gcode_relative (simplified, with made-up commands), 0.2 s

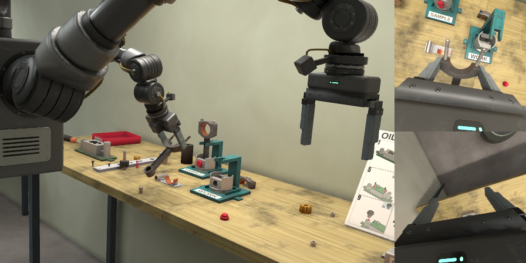R 433 -619 1203, 0 0 -100, 0 100 0, 110. L 640 124 1039, 55 5 -83, 11 -99 1, 83. Base. Camera -214 -1024 1343, 63 76 -18, 77 -63 6

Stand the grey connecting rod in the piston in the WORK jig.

T2 G91 G1 X21.0 Y-37.0 Z15.3 A0.8 B-8.3 C0.1 S73.3
